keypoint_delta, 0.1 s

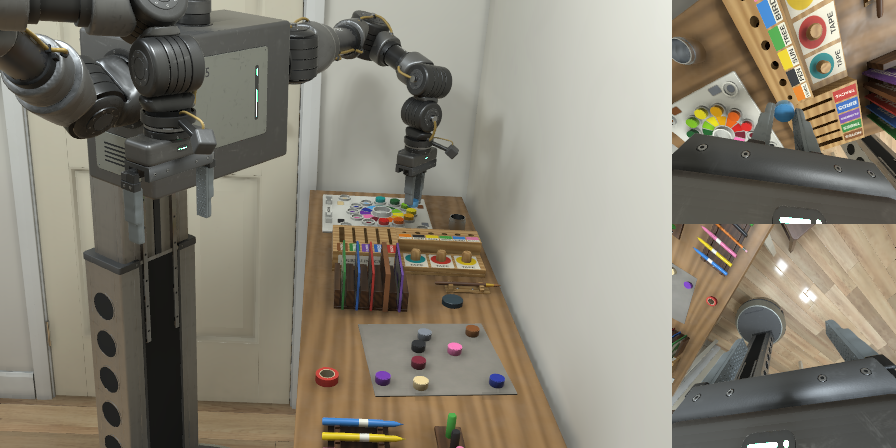R -198 427 991, 0 100 0, -59 0 -81, 110. L 223 692 1813, 0 100 -1, -61 -1 -79, 26. Base. Camera 833, 2 39 92, 100 -5 0

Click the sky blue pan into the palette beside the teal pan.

R500500499 L470499546518501522484500483 B500500500
